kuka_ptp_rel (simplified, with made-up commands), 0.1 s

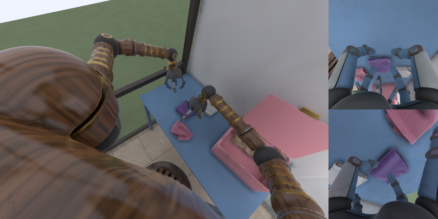R joints 14 48 -79 87 -131 85 171, 627 139 874, 4 18 -98, 23 96 18, 45, tips 0 -34 178, 146 0 158, 0 31 178, -142 0 161. L joints 53 84 -113 81 102 -63 -129, 718 363 928, -4 -23 -97, 88 46 -15, 68, tips 0 44 179, 44 0 179, 0 -44 179, -44 0 179. Torso joints 461. Base. Head 35 58. Camera 95 43 1687, 43 30 -85, 57 -82 0

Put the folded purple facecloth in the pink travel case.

R: PTP_REL {A1 -0.24, A2 -0.22, A3 0.08, A4 -0.65, A5 -0.13, A6 -0.68, A7 -0.10}
R: GRIP(44.7)
R: SET_thumb({thumb_x 0.0, thumb_y -0.8, thumb_z 1.8})
R: SET_index({index_x 1.8, index_y 0.0, index_z -2.0})
R: SET_middle({middle_x 0.0, middle_y 4.9, middle_z 1.9})
R: SET_ring({ring_x -2.5, ring_y -0.1, ring_z -1.2})
L: GRIP(67.7)
